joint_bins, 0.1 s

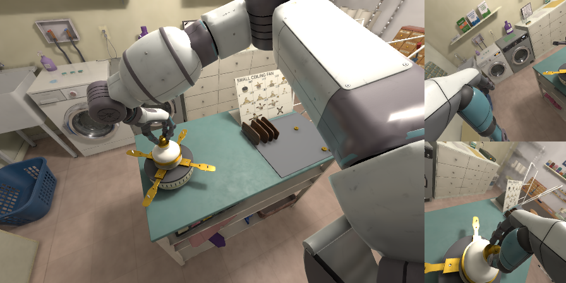R joints 122 19 -117 106 82 -99 151, 645 -41 239, -1 -1 -100, 38 -93 0, 22, tips 22 36 153, 34 80 155, 9 79 154. L joints 13 84 46 125 90 -98 31, 455 478 557, 0 0 -100, -100 0 0, 119, tips 21 14 152, 30 -130 154, 6 -130 154. Torso joints 529. Base. Head -25 46. Camera 150 -33 686, 63 -29 -72, -42 -91 0

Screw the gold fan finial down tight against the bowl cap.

131 136 124 140 108 145 99 64 128 128 128 128 128 128 128 129 128 128 128 128 128 128 128 128 255 128 128 128 128 128 128 128 128 128 128 128 128 128 128 128
